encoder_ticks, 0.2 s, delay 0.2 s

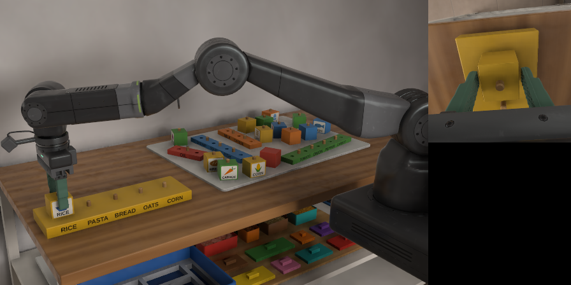R joints -61 81 15 0 85 -29, 493 642 63, 0 -1 -100, 100 0 0, 53. Torso joints 531. Base. Camera -518 902 541, 79 -52 -33, -55 -83 1
1356,2965,2213,2046,3017,1718,53,531,0,0,2048

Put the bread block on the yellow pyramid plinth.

1378,2860,2350,2046,2985,1712,53,531,0,0,2048
